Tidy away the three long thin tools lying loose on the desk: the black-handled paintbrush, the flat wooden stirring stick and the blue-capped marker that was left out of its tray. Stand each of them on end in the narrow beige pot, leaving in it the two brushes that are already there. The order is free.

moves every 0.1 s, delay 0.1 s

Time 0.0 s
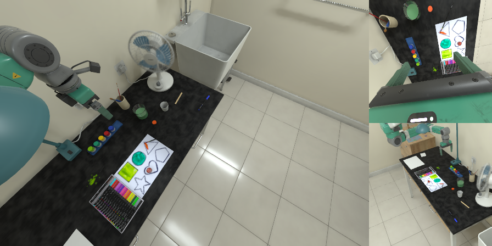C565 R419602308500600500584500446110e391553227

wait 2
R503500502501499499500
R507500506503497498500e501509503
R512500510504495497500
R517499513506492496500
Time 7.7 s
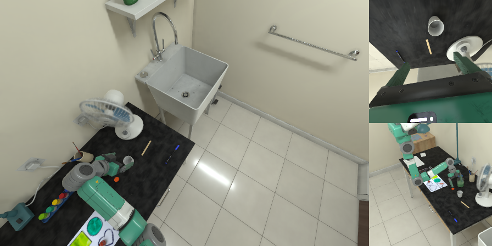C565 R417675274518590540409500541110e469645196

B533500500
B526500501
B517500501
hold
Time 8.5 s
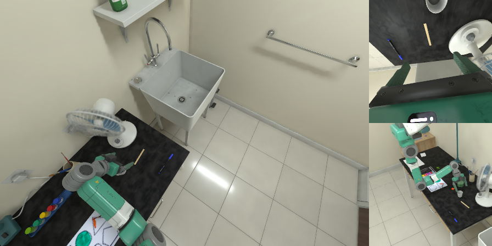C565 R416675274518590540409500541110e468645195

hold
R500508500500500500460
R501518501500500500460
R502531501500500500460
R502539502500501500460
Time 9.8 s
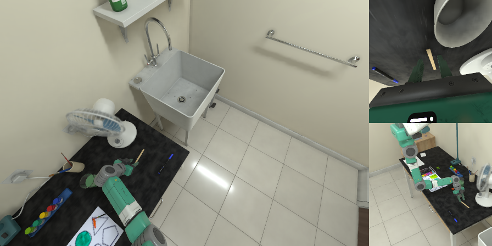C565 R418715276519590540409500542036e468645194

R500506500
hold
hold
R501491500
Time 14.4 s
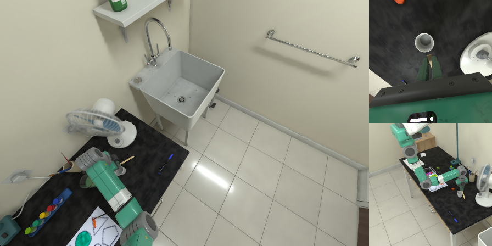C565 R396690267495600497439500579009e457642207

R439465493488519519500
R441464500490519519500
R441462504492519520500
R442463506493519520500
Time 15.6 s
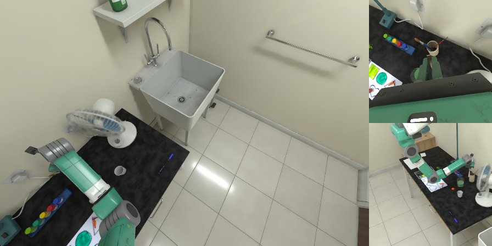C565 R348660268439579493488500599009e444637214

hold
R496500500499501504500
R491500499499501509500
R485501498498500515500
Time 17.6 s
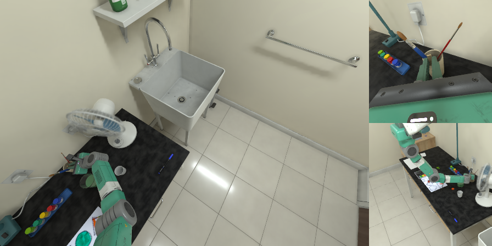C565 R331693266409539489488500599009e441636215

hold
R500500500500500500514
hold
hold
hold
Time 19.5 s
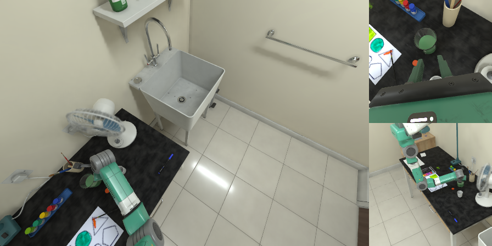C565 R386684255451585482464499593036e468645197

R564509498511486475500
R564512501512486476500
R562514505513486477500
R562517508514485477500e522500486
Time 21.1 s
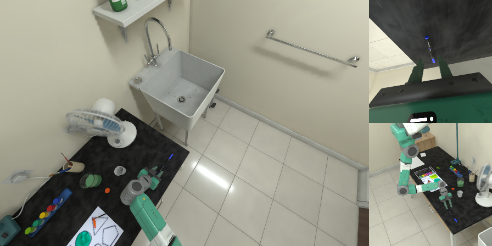C565 R461702262529585544417500555036e503639174

hold
R500510500500501500500e501501504
R500521500
R500530501
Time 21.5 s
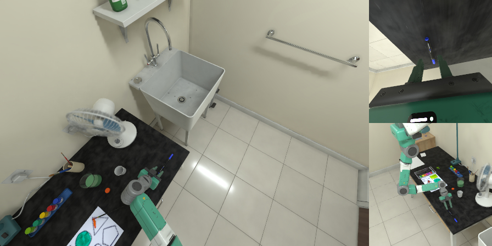C565 R461706262530585544417500556036e503639175

R499532500
R499526500500501500500
R500517500
R500507500
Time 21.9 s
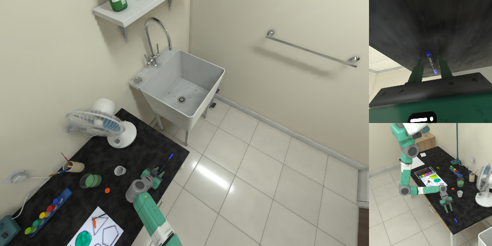C565 R461716262530585544418500557036e500640176

hold
hold
hold
R500500500500500500464
hold
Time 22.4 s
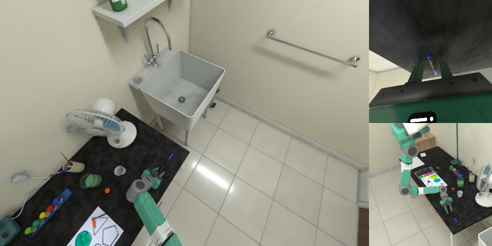C565 R461717262530585544418500557036e500640176

hold
hold
hold
hold
R499489500
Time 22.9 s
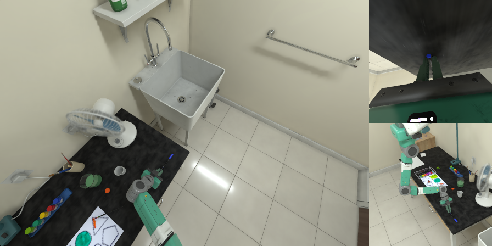C565 R461717262530585544418500557009e500640176

R496478501499500501500
R484471501495504504500
R468469503491508507500
R449472504487512510500
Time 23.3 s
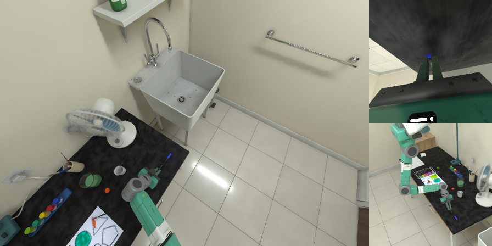C565 R455706262528589537421499561009e496641177

R439478504485514513500
R433480505484515515500
R433480505484515516500
R434478504486515516500
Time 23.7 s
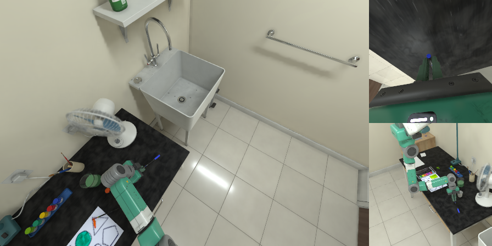C565 R430698264515598513434500575009e477645190

R434477504487514517500
R435474504489513517500
R436472504490513516500
R436471504491513516500
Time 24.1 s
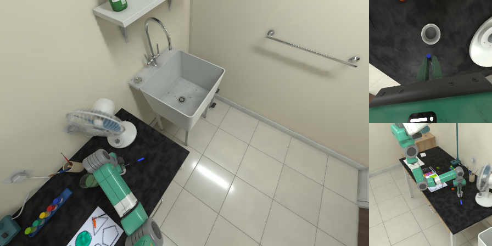C565 R404688266493600497450500587009e462644201

R436470504492512516500e468491520
R439468504493511515500
R439467502494511515500
R440466504495511515500
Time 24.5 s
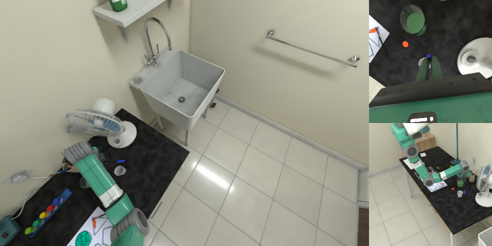C565 R379675267472595489464500593009e450640209

R440466504495510515500
R441466504496510515500
R441466504497510515500
R445469503498510514500e476489504
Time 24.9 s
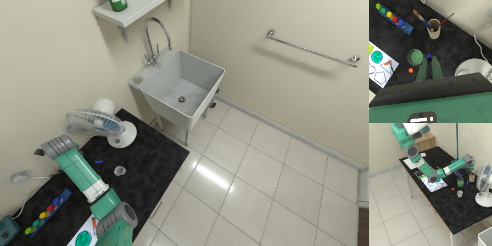C565 R355661268452587489478500598009e439635214

R453474503498509512500e479490501
R465481502499506509500
R476486503499504507500
R488494501500502504500
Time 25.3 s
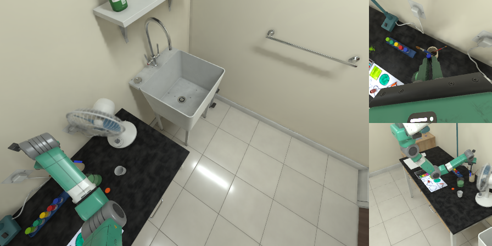C565 R340652269440580492487500599009e432632215

R496498500
hold
hold
R493500499499501504500
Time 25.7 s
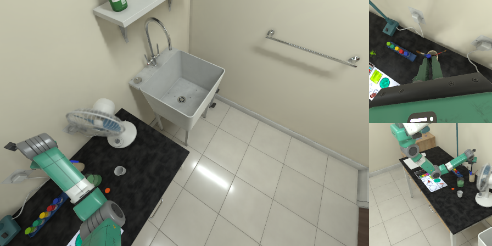C565 R339652269439579493488500599009e432632214

R484500498499501509500
R473501496498500515500
R467503495498500519500
R467513496498500520500
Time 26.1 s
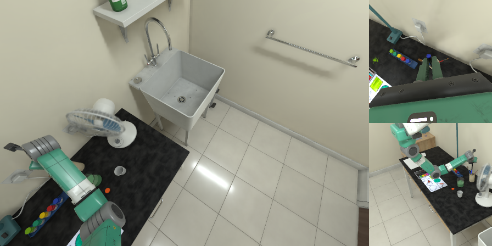C565 R329652268426566491488500599009e432632213

R472525496498500517500
R483536498499500511500
R493540499
R500541501
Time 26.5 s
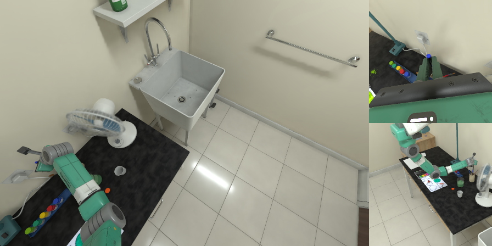C565 R321665267416553489488500599009e433633213

R501540500
R501537500
R501533500
R500525501e494496501
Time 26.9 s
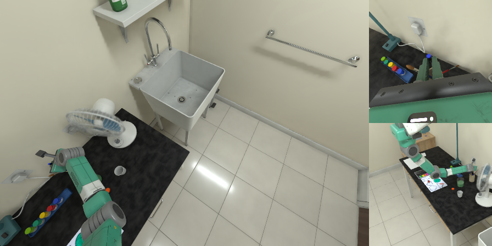C565 R321680267416553490488500599009e432632215

R500517500
R500509499
R501504500
hold
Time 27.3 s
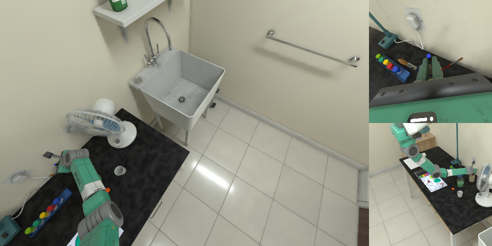C565 R321684267416553490488500599009e431631215

hold
R500500500500500500515
hold
hold
hold
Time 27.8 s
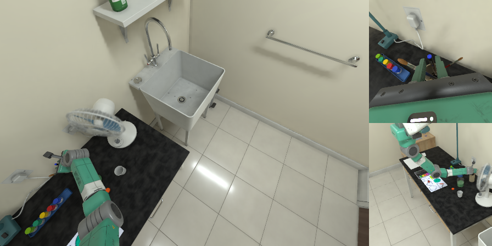C565 R321684267416553490488500599024e431631215

hold
hold
R509494501
R519489499500500499500
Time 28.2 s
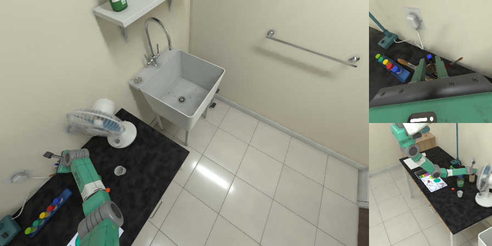C565 R321684267416553490488500599024e432632214

R531490489501499494500
R535493474502498487500
R536501458503496480500
R533509446503495474511
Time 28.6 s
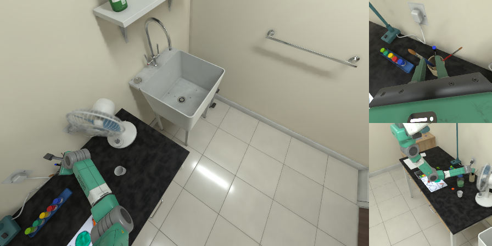C565 R334680261423563490486499599024e443639206

R532514442504494471500
R534516443505494471500
R537518447506494471500
R539518449507494470500
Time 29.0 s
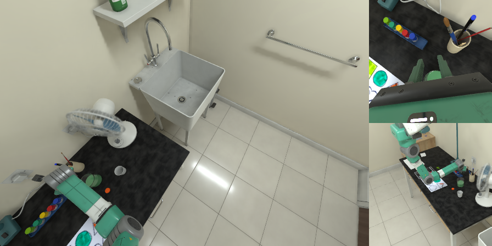C565 R347686239453588490479500598035e450642200

R540519452507494470500
R542520453508494470500
R544521454508494471500
R543520456509494472500
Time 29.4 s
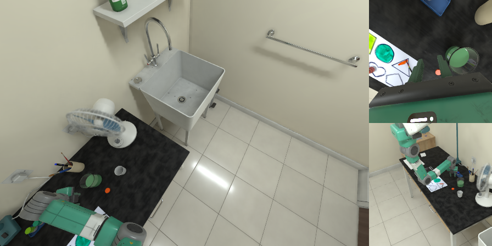C565 R364693219491600498471499596035e452643195

R540519460508495474500
R534516466507496477500
R526512475506497482500e494499491
R518508483504497487500
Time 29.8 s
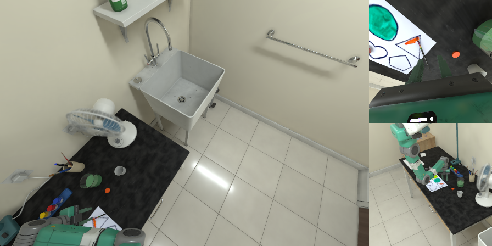C565 R379700205524597509465500594035e451643192

R509504490502498493500
hold
hold
hold
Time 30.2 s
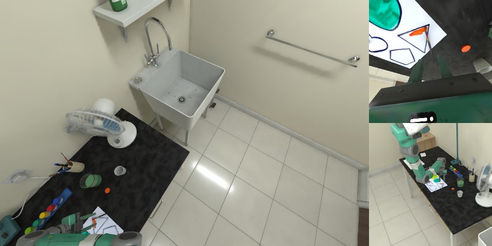C565 R382702201532594513463500593035e450642191

R500510501500501500483
R500521501
R500530501
R500532501
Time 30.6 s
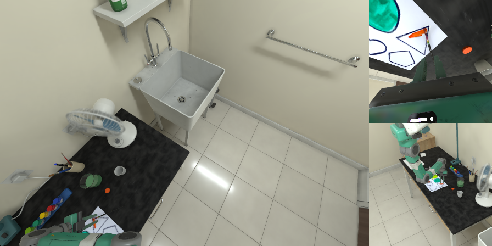C565 R382707201532594513464500593018e449642191

R500526501
R500517501
R499508500
hold
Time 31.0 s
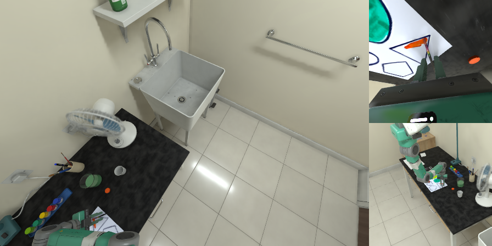C565 R382716202532594513464500593018e447642191

R500500500
hold
hold
R500500500500500500481
hold
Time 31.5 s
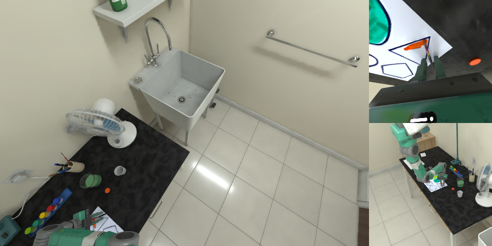C565 R382717202532594513464500593015e447642191

hold
hold
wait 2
R500490500
R499480502500500501500
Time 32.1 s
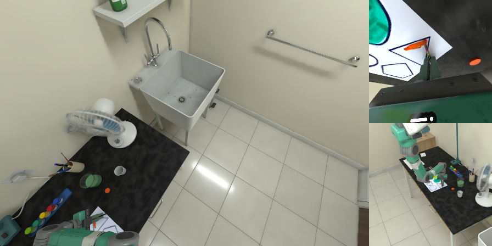C565 R382716202532594513464500593005e448642191

R495469509499501503500
R491463519498502505500
R484461532496503508500
R480462542496503511500
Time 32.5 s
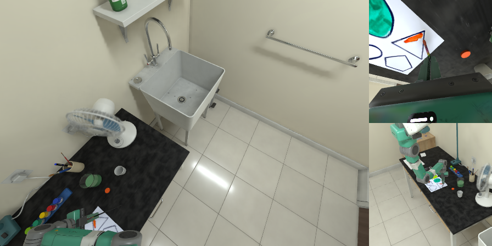C565 R379703207527596510465500594005e450642193

R476464547496503513500
R475463548496504515500
R475463549495504515500
R477464548495504515500e485494512
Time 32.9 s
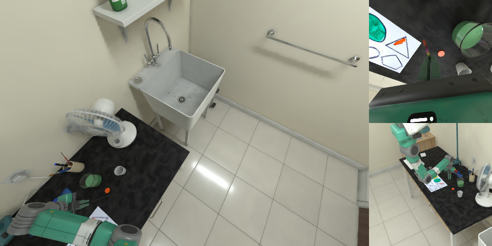C565 R370688225509600503470500595005e446641198

R476465548496504516500e484493512
R476464547496505518500
R476464548496505519500
R476464547496505521500
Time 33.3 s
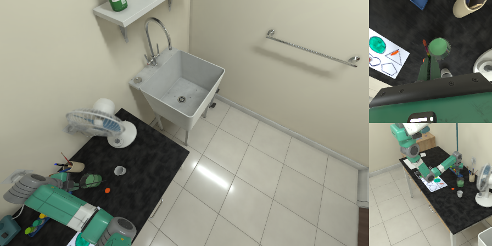C565 R360674245486599496476500597005e439638204

R476464547496506522500
R477465546496506523500
R479469542496505522500
R482473536497505520500
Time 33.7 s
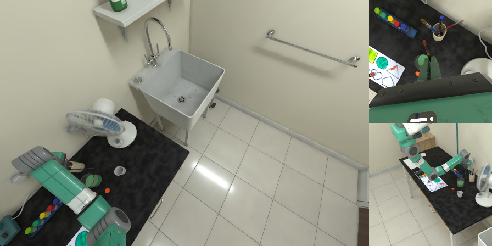C565 R351660263456590493483500599005e435634212

R487480526498504515500e495495506
R491487517499503511500
R495493508
hold
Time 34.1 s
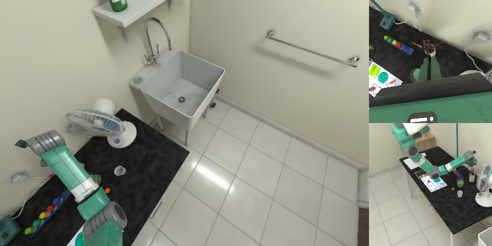C565 R346652273439579493488500599005e434633214

R500500500
R500501499500500500500
hold
R498500500500500503500
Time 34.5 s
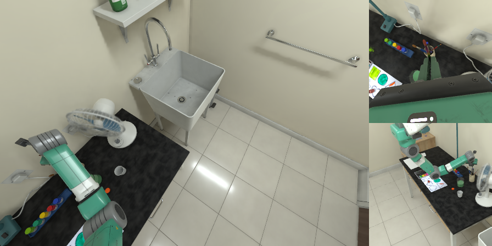C565 R346652273439579493488500599005e434633214

R494500500499500507500
R489501498498500512500
R483501497498500518500
R478501497497500523500
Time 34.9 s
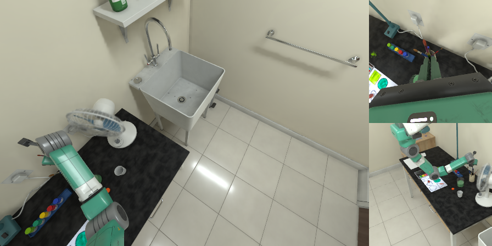C565 R341652273428569491488500599005e436634212

R475501497497500527500
R475506497497500527500
R478517497497500525500
R484528498498501518500
